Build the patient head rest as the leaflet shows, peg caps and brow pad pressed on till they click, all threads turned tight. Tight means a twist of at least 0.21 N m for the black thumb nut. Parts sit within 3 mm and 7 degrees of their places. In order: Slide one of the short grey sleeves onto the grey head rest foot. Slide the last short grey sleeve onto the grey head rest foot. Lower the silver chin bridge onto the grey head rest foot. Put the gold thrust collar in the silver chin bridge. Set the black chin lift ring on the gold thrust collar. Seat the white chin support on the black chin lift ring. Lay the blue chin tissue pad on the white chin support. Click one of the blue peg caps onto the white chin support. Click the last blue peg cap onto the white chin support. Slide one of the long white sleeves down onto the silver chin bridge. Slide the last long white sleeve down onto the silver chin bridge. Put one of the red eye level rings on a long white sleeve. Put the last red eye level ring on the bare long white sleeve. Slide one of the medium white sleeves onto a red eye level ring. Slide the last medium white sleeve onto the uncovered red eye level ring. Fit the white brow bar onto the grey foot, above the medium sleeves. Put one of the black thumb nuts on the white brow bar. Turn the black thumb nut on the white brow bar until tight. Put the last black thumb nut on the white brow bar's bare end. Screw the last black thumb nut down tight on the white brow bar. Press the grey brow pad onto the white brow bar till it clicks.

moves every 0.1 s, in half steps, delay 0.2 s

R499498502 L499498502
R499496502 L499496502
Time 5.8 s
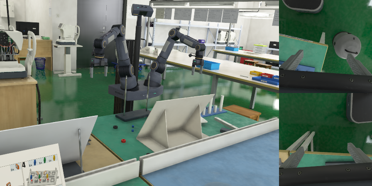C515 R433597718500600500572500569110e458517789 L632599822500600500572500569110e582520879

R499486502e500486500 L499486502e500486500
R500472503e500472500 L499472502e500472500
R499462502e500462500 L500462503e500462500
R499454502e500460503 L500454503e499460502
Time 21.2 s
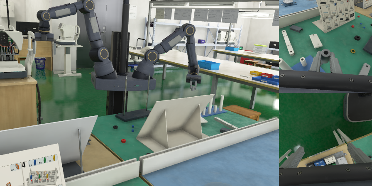C515 R352557677500600500596500529110e406477729 L604607727482550416402500521020e592505769

L410458481500538500500
L411458482500538500500
L410458481500538500500
L410458481500538500500
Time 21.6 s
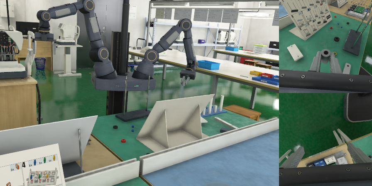C515 R352557677500600500596500529110e406477729 L584598723459550424412500547020e584496766

L411458482499536502500
L415460485499536502500
L415460485500536500500
L415458485500536500500
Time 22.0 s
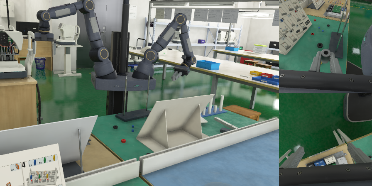C515 R351557677500600500596500529110e406477729 L565589719440550438428500569020e574488764

L415456485499538502500
L415458485499538502500
L420462487500534500500
L429464489500530500500
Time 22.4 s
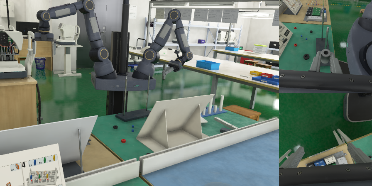C515 R351557677500600500596500529110e406477729 L546580715425550457451500587020e564482765

L441468490499526502500
L452476492499520502500
L470484496499512502500
L483490499500508500500
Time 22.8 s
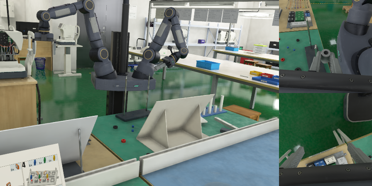C515 R351557677500600500596500529110e406477729 L531573712418551475471500596020e558480767

L492494501
hold
hold
hold
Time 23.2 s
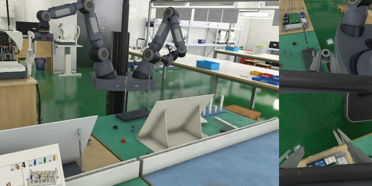C515 R351557677500600500596500529110e406477729 L527571712416551479476500597020e557480768

hold
hold
L502502501
hold
L502500501
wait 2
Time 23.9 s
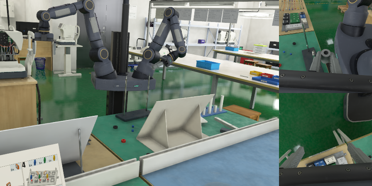C515 R351557677500600500596500529110e406477729 L528572712416551479475500597020e557480767

L493502487
L483504471
L474506456500500503500
L472508452
L481514464
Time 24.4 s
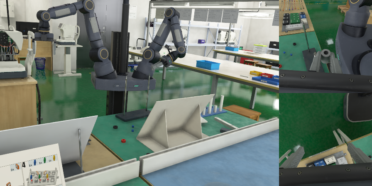C515 R351557677500600500596500529110e406477729 L526572709416551479476500597020e559480766

L490522481
L496528492
L498532499
L500526503
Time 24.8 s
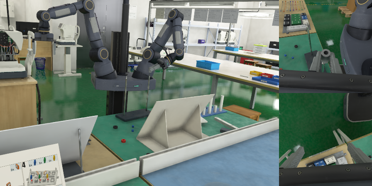C515 R351557677500600500596500529110e406477729 L521576701416550479476500597020e566483759

L500518503
L502508501
hold
hold
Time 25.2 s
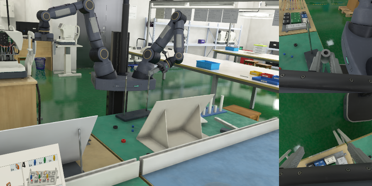C515 R351557677500600500596500529110e406477729 L521581700415549479476500597020e570486755

hold
L504504501
L506502502
L502502504
L496502505
L494502501
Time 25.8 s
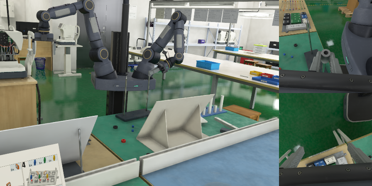C515 R351558677500600500596500529110e406477729 L521581700415549479476500597020e570486754

L497502497
L503502500
L506502502
L502502504
